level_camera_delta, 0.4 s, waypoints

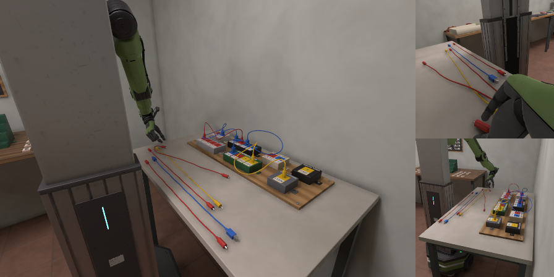R -283 415 1086, 64 76 -12, -19 0 -98, 13, tips 15 27 125, 15 66 125, 6 44 74, -10 40 66. Base. Camera 1258, -1 36 93, 100 2 0

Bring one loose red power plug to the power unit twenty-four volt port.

R502520477500497501501t500499500i500500500m500500500r500500500 B500500500
